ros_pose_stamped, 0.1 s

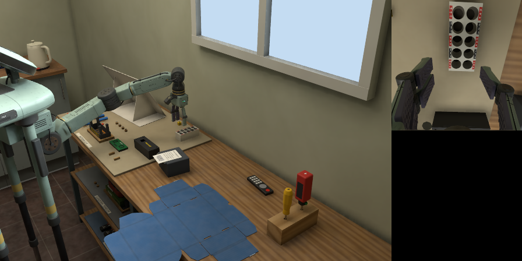R 808 -313 115, -1 0 -100, -25 -97 0, 68. Base. Camera -561 -1519 980, 69 56 -45, 62 -79 -3
pose: {position: {x: 0.8078, y: -0.3126, z: 0.1153}, orientation: {x: 0.992, y: -0.128, z: -0.005, w: 0.000}}
gripper: {position: 0.0681}
base: {forward: 0.0000, left: 0.0000, turn_left: 0.000}

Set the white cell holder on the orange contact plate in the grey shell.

pose: {position: {x: 0.8105, y: -0.3220, z: 0.0925}, orientation: {x: 0.990, y: -0.142, z: 0.001, w: 0.000}}
base: {forward: -0.0002, left: 0.0001, turn_left: 0.000}
